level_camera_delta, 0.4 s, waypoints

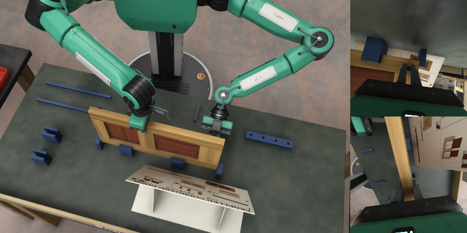R -105 991 491, 0 100 -1, -26 -1 -96, 21. L 127 1167 477, -23 49 -84, 97 0 -26, 11. Base. Camera 1244, -1 88 47, 100 1 0

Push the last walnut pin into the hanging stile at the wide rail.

R500502500500500500479 L497501491501500500489 B500500500
